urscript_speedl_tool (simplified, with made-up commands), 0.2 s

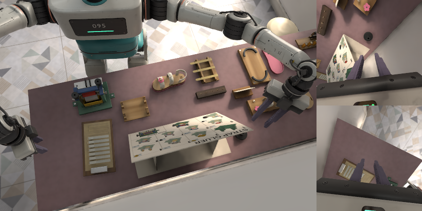R -393 836 137, 0 100 0, -52 0 86, 34. L 414 797 229, -19 93 -32, 86 0 -51, 39. Base. Camera 999, 4 94 33, 100 -4 0

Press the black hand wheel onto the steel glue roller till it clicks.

right: speedl(in_tool([0.000, 0.000, 0.000, 0.00, 0.00, 0.00]), a=5)
right: rq_move(188)
left: speedl(in_tool([0.107, 0.005, 0.268, 0.03, 0.02, -0.04]), a=5)
left: rq_move(177)
set_base([0.000, 0.000, 0.00])
